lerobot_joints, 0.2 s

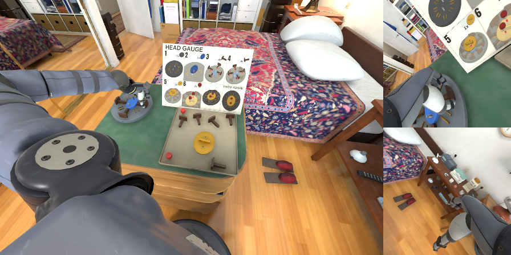R joints 113 43 -93 108 -106 103 -84, 539 -212 294, -1 0 -100, 80 -60 0, 96, tips 15 -12 123, 21 106 124, 4 106 125, -13 107 122, -28 104 102. L joints 71 102 -94 102 60 -38 48, 409 610 44, 0 0 -100, -87 -49 0, 23, tips 15 -20 124, 15 -72 125, 6 -45 63, -10 -42 56, -22 -42 51. Torso joints 596. Base. Camera 109 49 552, 49 41 -77, 64 -77 0
{"right_j1.pos": 113.4, "right_j2.pos": 42.6, "right_j3.pos": -93.3, "right_j4.pos": 107.9, "right_j5.pos": -106.5, "right_j6.pos": 103.3, "right_j7.pos": -83.5, "right_grip.pos": 100, "right_thumb_x.pos": 14.9, "right_thumb_y.pos": -12.0, "right_thumb_z.pos": 123.1, "right_index_x.pos": 21.1, "right_index_y.pos": 105.7, "right_index_z.pos": 124.2, "right_middle_x.pos": 3.9, "right_middle_y.pos": 106.3, "right_middle_z.pos": 125.3, "right_ring_x.pos": -12.5, "right_ring_y.pos": 106.7, "right_ring_z.pos": 121.6, "right_little_x.pos": -28.2, "right_little_y.pos": 104.4, "right_little_z.pos": 102.2, "left_j1.pos": 71.4, "left_j2.pos": 101.6, "left_j3.pos": -94.2, "left_j4.pos": 101.5, "left_j5.pos": 60.4, "left_j6.pos": -37.5, "left_j7.pos": 47.8, "left_grip.pos": 24, "left_thumb_x.pos": 14.6, "left_thumb_y.pos": -20.3, "left_thumb_z.pos": 124.5, "left_index_x.pos": 15.0, "left_index_y.pos": -72.4, "left_index_z.pos": 125.4, "left_middle_x.pos": 6.5, "left_middle_y.pos": -44.6, "left_middle_z.pos": 63.1, "left_ring_x.pos": -10.4, "left_ring_y.pos": -42.0, "left_ring_z.pos": 56.1, "left_little_x.pos": -21.9, "left_little_y.pos": -41.7, "left_little_z.pos": 50.6, "t1.pos": 595.7, "forward.pos": 0.0, "left.pos": 0.0, "turn_left.pos": 0.0}

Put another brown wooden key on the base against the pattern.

{"right_j1.pos": 113.4, "right_j2.pos": 42.6, "right_j3.pos": -93.3, "right_j4.pos": 107.9, "right_j5.pos": -106.5, "right_j6.pos": 103.3, "right_j7.pos": -83.5, "right_grip.pos": 100, "right_thumb_x.pos": 14.9, "right_thumb_y.pos": -12.0, "right_thumb_z.pos": 123.1, "right_index_x.pos": 21.1, "right_index_y.pos": 105.6, "right_index_z.pos": 124.2, "right_middle_x.pos": 3.9, "right_middle_y.pos": 106.3, "right_middle_z.pos": 125.3, "right_ring_x.pos": -12.6, "right_ring_y.pos": 106.7, "right_ring_z.pos": 121.6, "right_little_x.pos": -28.2, "right_little_y.pos": 104.3, "right_little_z.pos": 102.2, "left_j1.pos": 71.4, "left_j2.pos": 101.6, "left_j3.pos": -94.3, "left_j4.pos": 101.6, "left_j5.pos": 60.1, "left_j6.pos": -37.7, "left_j7.pos": 48.2, "left_grip.pos": 9, "left_thumb_x.pos": 15.1, "left_thumb_y.pos": -22.8, "left_thumb_z.pos": 124.0, "left_index_x.pos": 15.5, "left_index_y.pos": -68.9, "left_index_z.pos": 124.9, "left_middle_x.pos": 6.5, "left_middle_y.pos": -44.7, "left_middle_z.pos": 63.0, "left_ring_x.pos": -10.2, "left_ring_y.pos": -41.9, "left_ring_z.pos": 56.3, "left_little_x.pos": -21.4, "left_little_y.pos": -41.3, "left_little_z.pos": 51.1, "t1.pos": 595.6, "forward.pos": 0.0, "left.pos": 0.0, "turn_left.pos": 0.0}
